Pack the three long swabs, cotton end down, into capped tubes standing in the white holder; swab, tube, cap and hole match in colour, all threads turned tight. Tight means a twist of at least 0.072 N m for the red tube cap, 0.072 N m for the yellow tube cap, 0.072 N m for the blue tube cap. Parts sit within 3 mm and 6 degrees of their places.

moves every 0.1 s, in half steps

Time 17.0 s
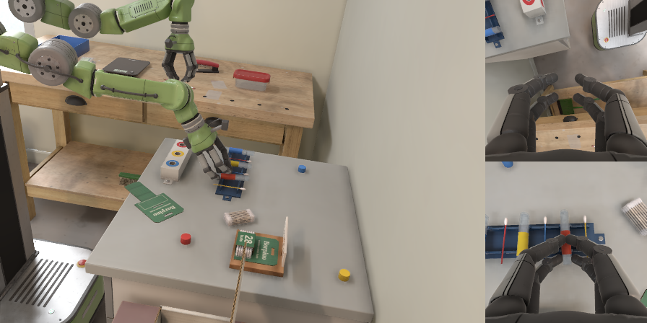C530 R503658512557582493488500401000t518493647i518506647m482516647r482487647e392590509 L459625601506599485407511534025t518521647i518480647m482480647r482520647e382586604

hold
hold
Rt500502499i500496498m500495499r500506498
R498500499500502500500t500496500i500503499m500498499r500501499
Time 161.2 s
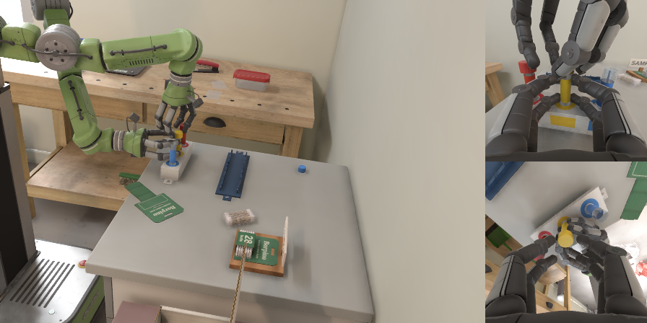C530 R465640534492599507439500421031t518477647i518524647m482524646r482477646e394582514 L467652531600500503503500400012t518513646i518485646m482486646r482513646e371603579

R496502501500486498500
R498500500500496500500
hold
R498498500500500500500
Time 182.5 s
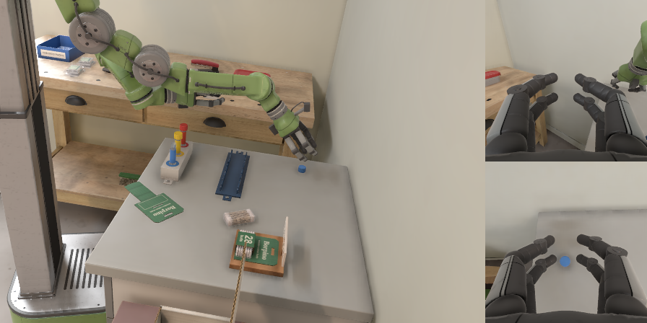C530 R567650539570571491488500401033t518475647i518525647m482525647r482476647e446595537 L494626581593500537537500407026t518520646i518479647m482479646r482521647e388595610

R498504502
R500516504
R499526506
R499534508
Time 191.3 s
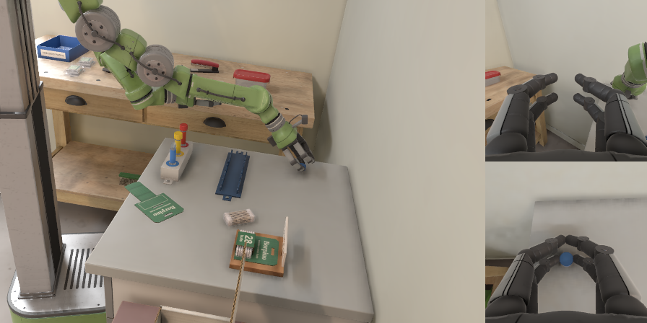C530 R567659541570571491488500401000t519493646i518506645m482518646r482482646e449595538 L494626581593500537537500407026t518520646i518479647m482479646r482521647e388595610

R498444502
R496444502
R498450502
R498464500
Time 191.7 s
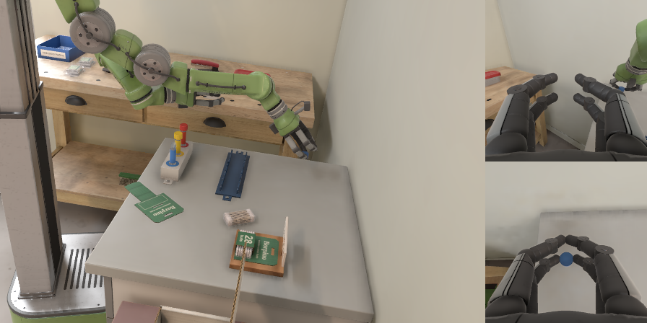C530 R567648541570571491488500401000t519493646i518506645m482518646r482482646e447594538 L494626581593500537537500407026t518520646i518479647m482479646r482521647e388595610

R498482500500502500500
hold
hold
hold
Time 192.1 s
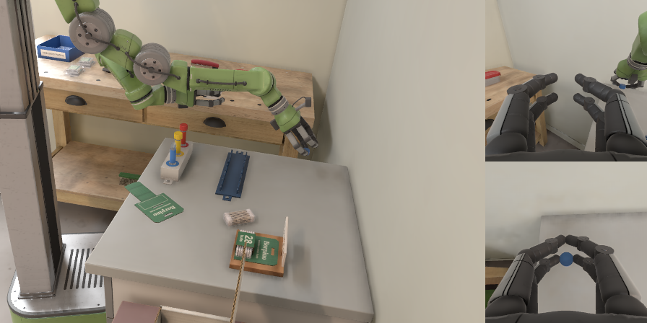C530 R568646541570571491487500401000t519493646i518506645m482518646r482482646e447594538 L494626581593500537537500407026t518520646i518479647m482479646r482521647e388595610

hold
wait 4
B497499496
B489494484
B478488467
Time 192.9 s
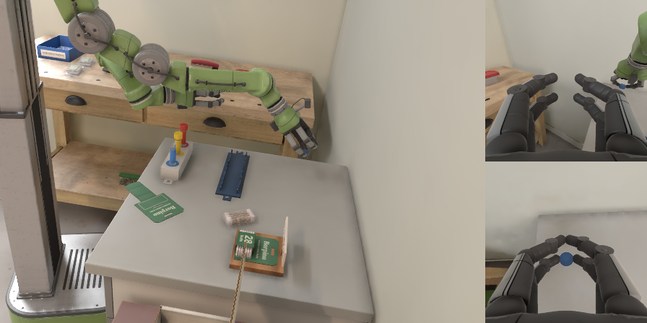C530 R566647537570571489485500401000t519493646i518506645m482518646r482482646e444594535 L493626578593501536536499407026t518520646i518479647m482479646r482521647e387595609

B466482452
B458479440
B453477434
R492494496 B453477433
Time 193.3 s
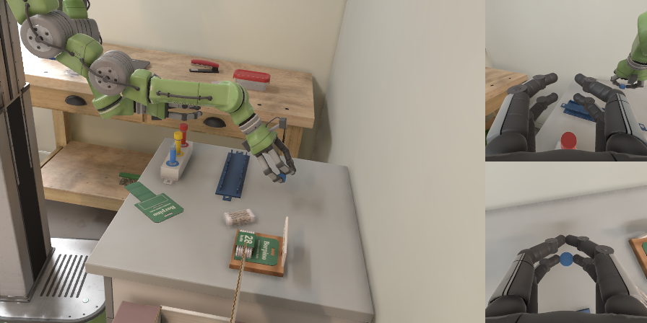C530 R541646491567571478469500405000t519493646i518506645m482518646r482482646e421594511 L475625544598500519519500402026t518520646i518479647m482479646r482521647e377595593

B456478438
B464482447
B473486461
B485492477
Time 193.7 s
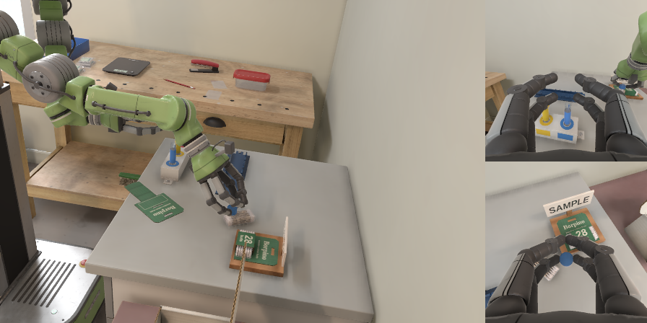C530 R510645453563571468454500411000t519493646i518506645m482518646r482482646e397594491 L454625515600500504504500400026t518520646i518479647m482479646r482521647e365595580

hold
hold
hold
hold
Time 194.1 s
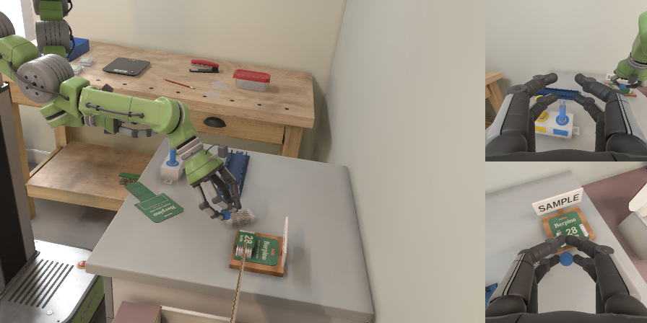C530 R509646451562571467453500412000t519493646i518506645m482518646r482482646e395594490 L454626514600500502502500400026t518520646i518479647m482479646r482521647e365595579

hold
hold
hold
hold
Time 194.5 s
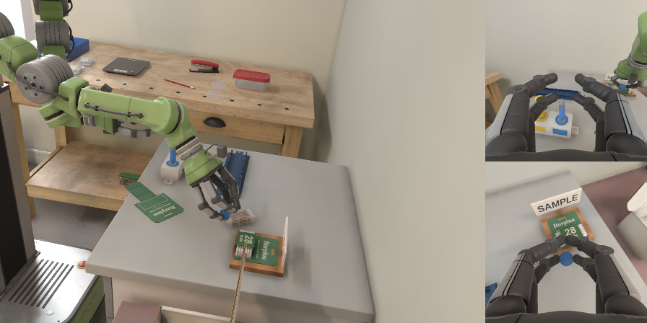C530 R508646450563571467453500412000t519493646i518506645m482518646r482482646e394594490 L453625513600500502502500400026t518520646i518479647m482479646r482521647e364595578

hold
hold
hold
hold
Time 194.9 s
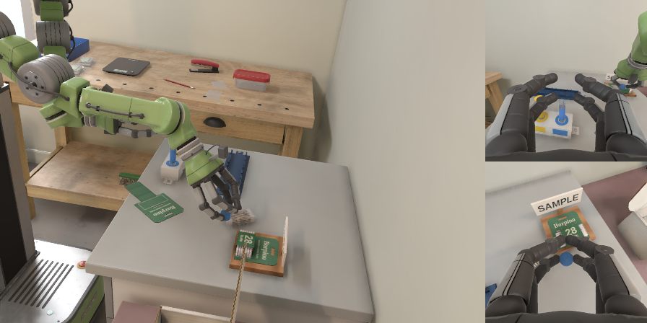C530 R509646450562571467453500412000t519493646i518506645m482518646r482482646e394594490 L453626514600500502502500400026t518520646i518479647m482479646r482521647e365595578

hold
hold
R492490510499496504500 L499506502
R488480524498490509500 L502524506
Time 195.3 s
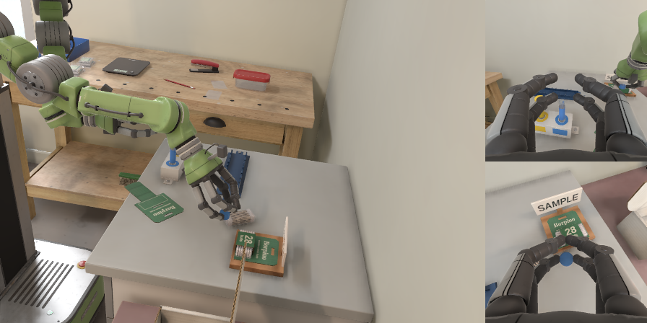C530 R508646451562571467454499411000t519493646i518506645m482518646r482482646e394594490 L453626514600500502502500400026t518520646i518479647m482479646r482521647e365595578

R479470547498482515500 L504552509
R466466567499478519500 L505578513
R455460588499476521500 L504590514
R446460603499476521500 L501586510500498500500
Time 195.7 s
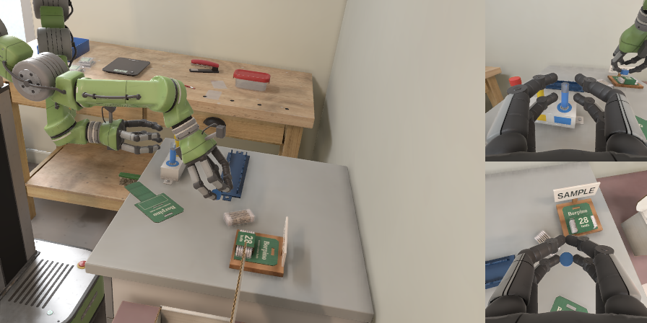C530 R501639464557578475468494405000t519493646i518506645m482518646r482482646e389594494 L454641515600500503503500400026t518520646i518479647m482479646r482521647e367600574

R441464608501478518500 L500562506
R440468609502478516500 L501538504
R440472609502476516500 L501518504e502510499
R440476611504476515500 L499506502e498510507
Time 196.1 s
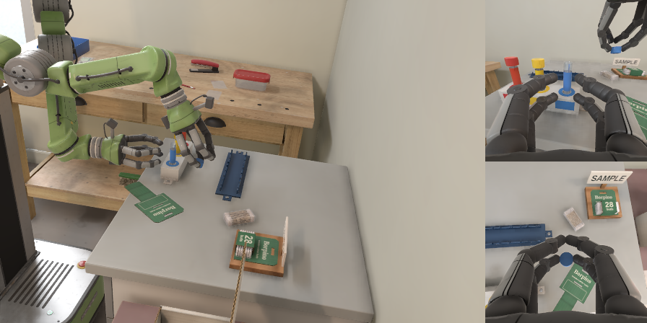C530 R489632487551585485485491401000t519493646i518506645m482518646r482482646e381595501 L455651516600499504504500400026t518520646i518479647m482479646r482521647e369603570

R439480613504474515500
R440486611506470515500
R445498599508468514500
R455508582510468514500
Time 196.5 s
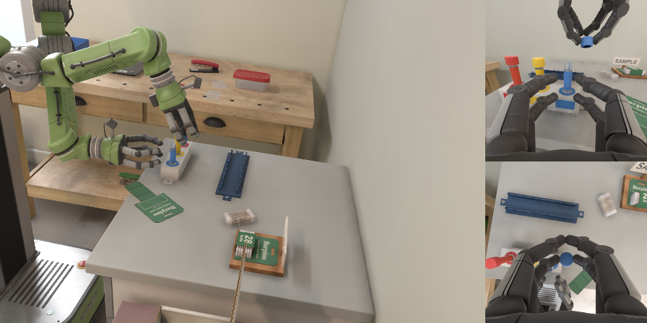C530 R476630510544590498507494400000t519493646i518506645m482518646r482482646e374595505 L455651516600500503503500400026t518520646i518479647m482479646r482521647e369604570

R469512556509472510500
R482512534506480509500
R492506517503490505500
R496502507
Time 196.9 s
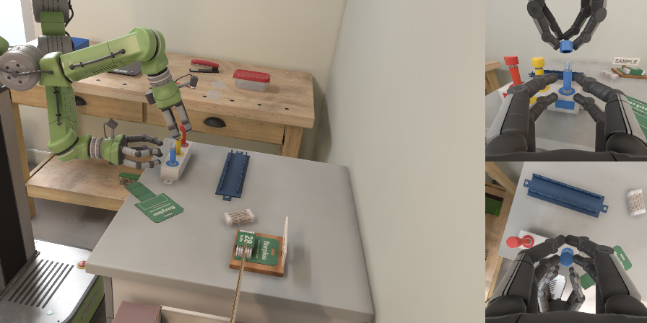C530 R472632518538592508522499402000t519493646i518506645m482518646r482482646e374594506 L455651516600500503503500400026t518520646i518479647m482479646r482521647e369604570

hold
R497498503500498500500
hold
hold
